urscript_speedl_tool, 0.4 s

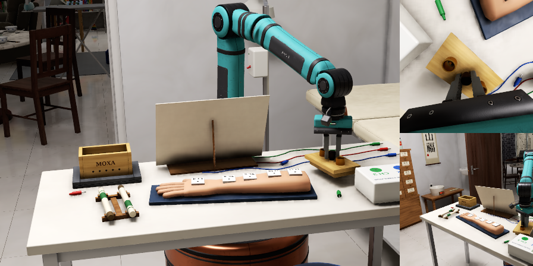R 383 627 1761, 0 100 0, -98 0 22, 21. Camera 698, -1 30 96, 100 3 0

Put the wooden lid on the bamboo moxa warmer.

speedl(in_tool([0.089, 0.197, -0.180, 0.00, 0.00, 0.00]), a=5)
rq_move(255)
